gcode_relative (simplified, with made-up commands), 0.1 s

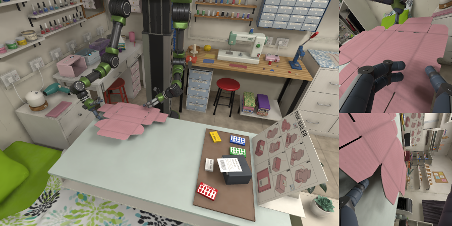R 691 -148 385, 37 90 -24, 9 22 97, 126, tips 0 -62 146, 12 104 128, -12 104 128. L 488 72 339, 64 -70 -31, -74 -46 -50, 43, tips 0 68 146, 12 8 133, -12 8 133. Base. Camera 1513 447 1156, -76 -15 -63, -21 98 2

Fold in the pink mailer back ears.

T2 G91 G1 X0.0 Y0.0 Z0.0 A0.0 B0.0 C0.0 S43.8
